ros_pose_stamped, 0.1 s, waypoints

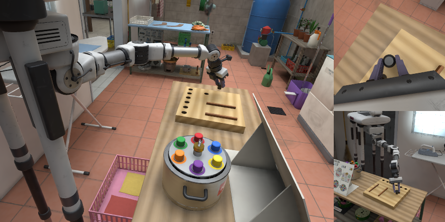R 1011 -211 106, 50 -15 -85, -27 -96 0, 32. Base. Camera -50 -595 570, 70 48 -52, 60 -80 7
pose: {position: {x: 1.0109, y: -0.2109, z: 0.1056}, orientation: {x: 0.953, y: -0.132, z: 0.269, w: 0.040}}
gripper: {position: 0.0325}
base: {forward: 0.0000, left: 0.0000, turn_left: 0.000}

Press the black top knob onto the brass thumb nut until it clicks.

pose: {position: {x: 1.0041, y: -0.2157, z: 0.1386}, orientation: {x: 0.955, y: -0.121, z: 0.269, w: 0.037}}
gripper: {position: 0.0226}
base: {forward: -0.0006, left: -0.0004, turn_left: 0.000}
